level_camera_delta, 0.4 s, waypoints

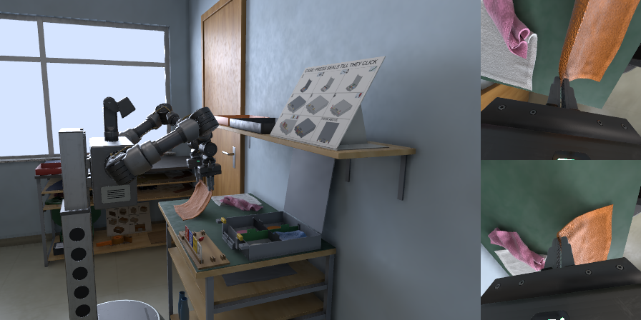R -147 449 1724, 5 100 8, -92 8 -38, 4. L -231 448 1922, 9 99 -6, -92 7 -39, 5. Base. Camera 1381, 0 17 99, 100 -1 0

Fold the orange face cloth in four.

R530519513503500493502 L529520513503500493502
